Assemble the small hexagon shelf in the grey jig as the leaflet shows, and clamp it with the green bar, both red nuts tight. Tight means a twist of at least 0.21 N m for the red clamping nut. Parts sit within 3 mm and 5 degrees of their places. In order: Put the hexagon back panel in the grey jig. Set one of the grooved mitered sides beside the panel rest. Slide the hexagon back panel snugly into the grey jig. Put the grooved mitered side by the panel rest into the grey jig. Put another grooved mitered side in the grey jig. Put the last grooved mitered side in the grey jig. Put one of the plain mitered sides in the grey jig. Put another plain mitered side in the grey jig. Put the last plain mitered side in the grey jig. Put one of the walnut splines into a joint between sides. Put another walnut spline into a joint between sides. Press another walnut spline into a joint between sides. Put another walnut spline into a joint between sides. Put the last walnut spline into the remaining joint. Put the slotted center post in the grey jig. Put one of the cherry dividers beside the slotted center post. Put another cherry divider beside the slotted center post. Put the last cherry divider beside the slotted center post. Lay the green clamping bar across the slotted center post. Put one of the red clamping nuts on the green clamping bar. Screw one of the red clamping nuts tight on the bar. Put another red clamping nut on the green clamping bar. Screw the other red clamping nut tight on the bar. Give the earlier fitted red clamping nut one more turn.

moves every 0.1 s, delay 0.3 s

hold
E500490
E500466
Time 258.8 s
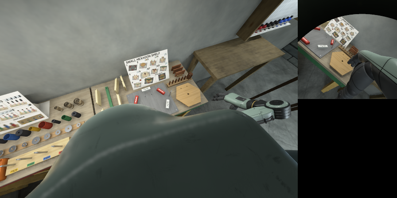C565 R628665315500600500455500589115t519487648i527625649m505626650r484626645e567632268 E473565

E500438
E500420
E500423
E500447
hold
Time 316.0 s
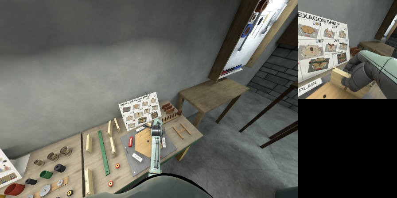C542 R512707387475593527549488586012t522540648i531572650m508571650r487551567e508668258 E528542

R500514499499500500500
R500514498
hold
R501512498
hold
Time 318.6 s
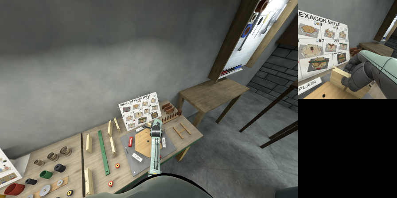C542 R512707386477593528549486586012t522541648i531573650m508571650r487551567e508669257 E528542

R501512499
R501511498
hold
hold
R501508497498500499500
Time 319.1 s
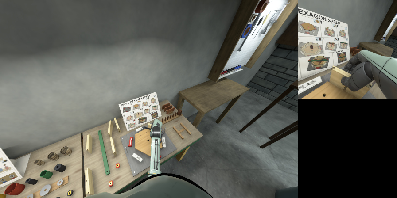C542 R512710387477593529549485586012t523541648i531573651m508571650r487551567e509669257 E528542

R501506497499500498500
R501505498
R500504498499500498500
R500502498
R500500498500500498500
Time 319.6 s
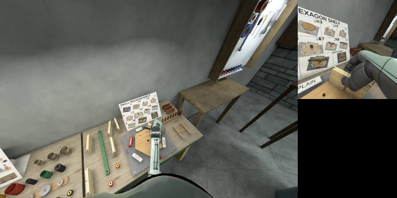C542 R512709387478593529549485586012t523541648i531573651m508571650r487551567e508669257 E528542

R500499499
R499497500
R499492500
R499487500
R500489500
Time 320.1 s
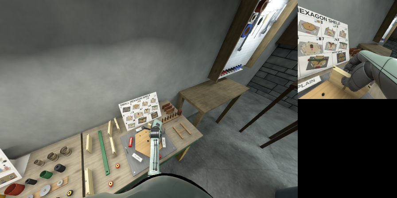C542 R512709386480594529549484586012t523541648i531573650m508571650r487551567e508669256 E528542

R500493501
R500497500
hold
hold
R500504501500500501500
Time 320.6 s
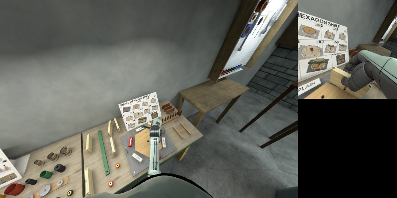C542 R512704386481594529549484586012t522541648i531573650m508571650r487551567e508669256 E528542

R501508501499500501500
R501511500
R501513500499500500500
R500513500t502524491m499487493
R500514500
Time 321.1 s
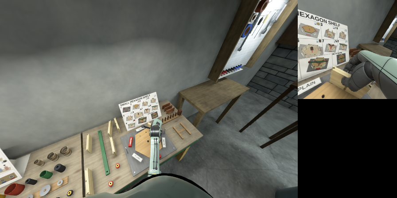C542 R512706386480594528549485586012t522541648i531573650m508571650r487551567e508669257 E528542

R500511499
hold
hold
R501501499
R501493498
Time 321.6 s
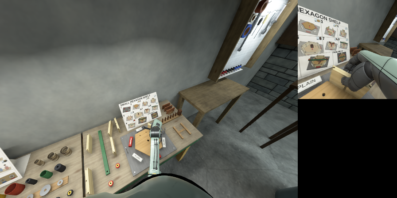C542 R512710387479594529549484586012t523541648i531573651m508571650r487551567e508669257 E528542

R501487500
R500484500
R500486500
R499489500
R499484500
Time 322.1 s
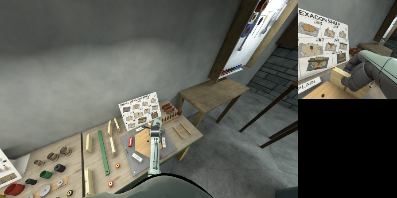C542 R512705386480594527549486586012t523541648i531573650m508571649r487551567e508669257 E528542

R500474501
R500465501
R502461500
R508464499500502500500
R517470500500503500500
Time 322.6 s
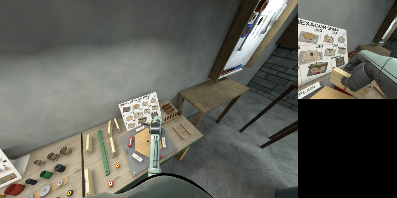C542 R512695386480594528549485586012t523541648i531573650m508571649r487551567e508668258 E528542

R530480500499505500500
R541490500499507500500
R547497500500508500500
R550503499500509500500
R549510499500509500500
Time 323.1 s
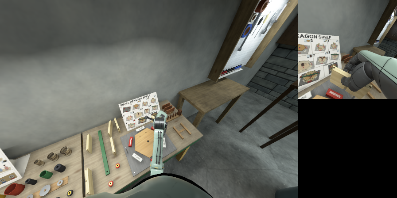C542 R525679386482594529555486582012t523541648i531573650m508571649r487551567e511667265 E528542

R547518499500508499500
R539528500500507499500
R529536500500506499500
R517540499
R507540499
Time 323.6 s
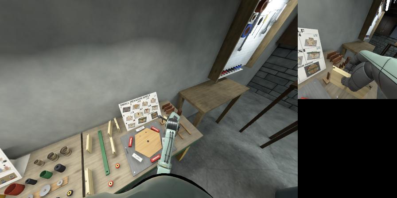C542 R549685386486594531566486573012t523541648i531573650m508571649r487551567e515667267 E528542

R501536500
R499530500
R498520499500501500500
R499510499
R499503500
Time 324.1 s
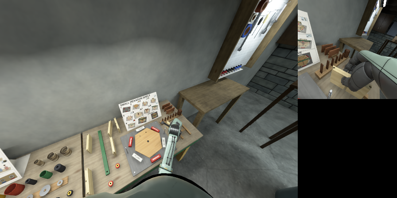C542 R556706386487594531569486571012t523541648i531573650m508571649r487551567e515667264 E528542

Rt501525491i498486495m499488495
hold
hold
R501505500
R501510500501500501500
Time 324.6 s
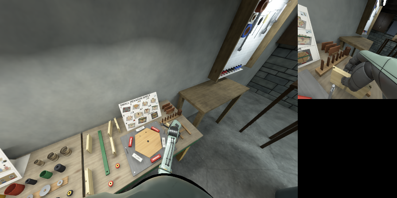C542 R555710386487594531570486570012t523541648i531573650m508571650r487551567e515667263 E528542

R501510500
R500508500
R500506500
R500506499
hold
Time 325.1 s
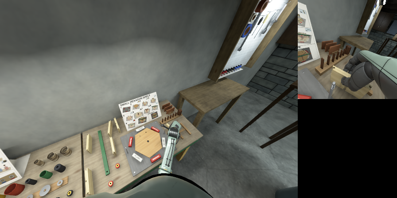C542 R556714386486594532570486570012t523541648i531573650m508571650r487551567e515667263 E528542

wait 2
Rt500519493i498489496m500491496
Rt500507498i499496499m500497499
Rt500499500i500501500m500501500
hold
Ri500501500m500501500
Rt500500499i500501500m500501500
Rt500498500i500503500m500503500
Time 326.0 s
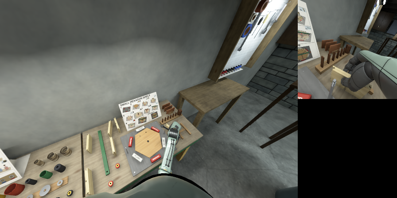C542 R556715386486594532570486570016t523539648i531574651m508572650r487551567e515667263 E528542

Rt499493500i500507499m500508499r500499504
Rt498491500i500507499m500508499r500498506
Rt497494501m500506500r500499506
Ri500501500r500499507
Rr500499506
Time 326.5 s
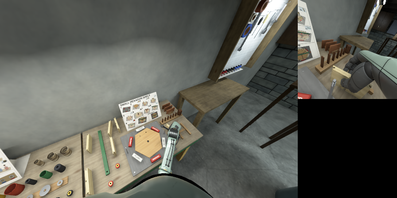C542 R556715386486594532570486570025t522535648i531579650m508578650r487551569e515667263 E528542

Rt499499500i500501500m500502500r500499505
R499498500t500495500i500505500m500505500r500499503
R497494498t500492500i500508500m500508500
R491484491498502500500t500489500i500510500m500510500r500500501
R483474483497503500500t500489500i500511500m500511500
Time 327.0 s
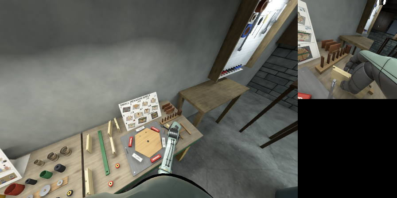C542 R556715386486594532570486570035t520529649i531583650m508584650r487549579e515667263 E528542

R475467474496504499500t500488500i500511500m500511500
R468465468494506498500t500488500i500511500m500511500
R465472465493507499500t500488500i500511500m500511500
R464482464493506499500t500489500i500511500m500512500
R464494463492506499500t500491500i500510500m500510500
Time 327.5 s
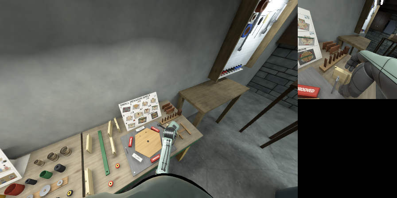C542 R545701375490596527575489566069t520512649i531600650m508600650r487548580e510669254 E528542

R464504463492506500500
R464516464493506500500
R464527464493506500500
R468536468493505500500
R474539473494504500500i500498500m500498500
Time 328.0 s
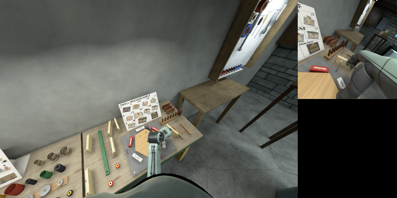C542 R527698356495598518582494558094t519500649i531613650m508613650r487548580e507670244 E528542

R483537482495502500500t500499500i500499500m500499500
R492531491497501501500t500507501i499496501m500496500r500500499
R497520496t500500499i500499500m500499500r499500500
R499510499t500500499i500501500r499500500
Rt500507500i500496500m500495500r500500499
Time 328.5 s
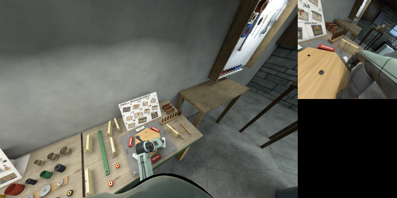C542 R513718342497600509586498551093t519500649i531612650m508612650r487548580e509669234 E528542

Rt500501500i500500499m500501500r501500500
Rm500501500
Ri500502500r500500501
Rt500498500
hold
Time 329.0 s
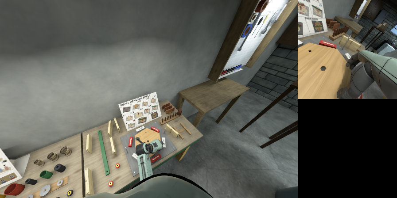C542 R513721341496600508586499551087t519504649i531610650m508610650r487548579e510669233 E528542

R500501500
R500504500499500499500
R499507500498500499500
R499507501
R500505501
R500504500
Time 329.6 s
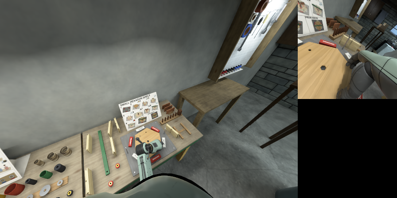C542 R513722341497600507586499551090t519502649i531611650m508611650r486548580e509669234 E528542

R500504499
hold
hold
hold
hold
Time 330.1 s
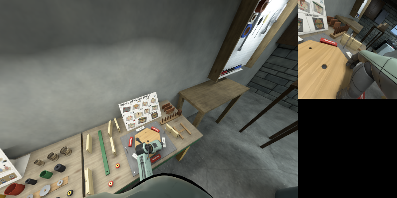C542 R513724342497600507586499551090t519502649i531611650m508611650r486548580e509669235 E528542

hold
R498503498500502500500
R495503496500504500500
R494503495499504499500
R493503495499504499500t501498499m500499500
R494503495500505500500t501497499
R494503495500505500500
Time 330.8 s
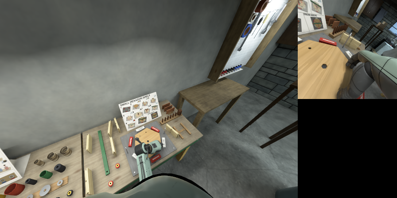C542 R511724341497600507588499548088t519503649i531611650m508612650r486548580e509669235 E528542

R494503495500504500500
R494503495500504500500t500497500m499498501
hold
hold
hold
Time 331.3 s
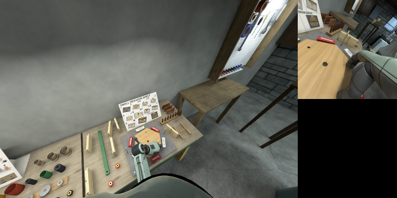C542 R508724338497600507592500540090t520502648i531611650m508612650r486548580e510669236 E528542

R499496499499500500500m500497500
R500489499t500500501
R500486500t500501501m500499500
R500488500m500501500
R500493500t500502500
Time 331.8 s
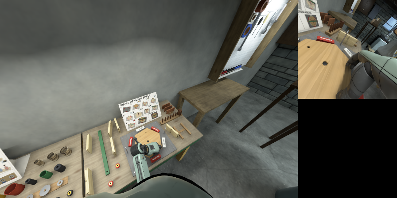C542 R508723337498600507592500540091t519500648i531611650m508610650r486548580e510669236 E528542

hold
R500500500
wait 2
Rt500498500i499502500m500494498
Rt500494500i495507500m499473489
Rt500489499i493508500m499448465
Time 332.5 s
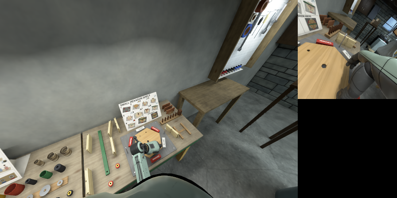C542 R508719337498600507592500540089t520502649i531611650m508610650r486548580e510669236 E528542

Rt500488499i493508500m500452448
Rt500491499i493508498m501472457
hold
Rm500497492
Rm501500494
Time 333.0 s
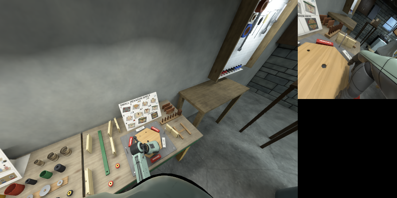C542 R508719337498600507592500540080t519489648i523621650m507556606r486548580e510669236 E528542

Ri500499500
R498500502500501500500
R493500506500503500500
R484500513500506500500
R474499521499509499500
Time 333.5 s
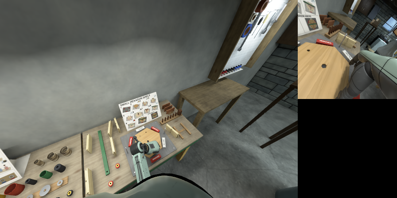C542 R508719338498600507592500539082t519487647i519624648m508553590r486548580e509669237 E528542

R466499527499512499500
R462499531499513500500
R465499529499512500500
R470499524499511500500t500504501i500497501
R480499515499507500500t500503501i500498501
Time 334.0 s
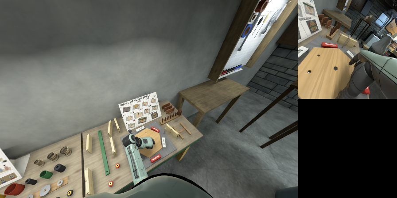C542 R495718348500600506597499523082t519487647i519624648m508553590r486548580e503669252 E528542

R490498508499503501500
R497499503500501501500
hold
hold
hold
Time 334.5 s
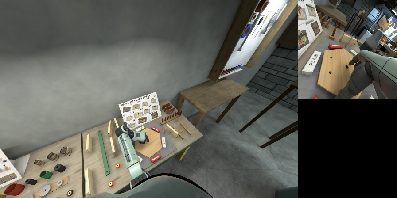C542 R484718358501600505600498509079t520490648i519622649m508553590r486548580e493665271 E528542

hold
R500507499500500501500
R501512499500500502500
R501512499
R501509499501499501500
R500507499
